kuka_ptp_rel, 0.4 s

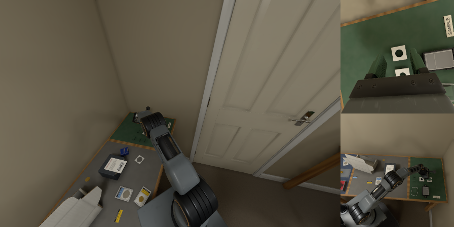R joints -2 63 65 -56 34 -90, 727 -68 911, 46 -46 -76, -71 -71 -1, 58. Torso joints 562. Base. Camera 13 123 1599, 66 -39 -65, -51 -86 0

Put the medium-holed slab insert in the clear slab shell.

PTP_REL {A1 1.18, A2 6.17, A3 -6.53, A4 0.18, A5 -0.90, A6 -2.28}
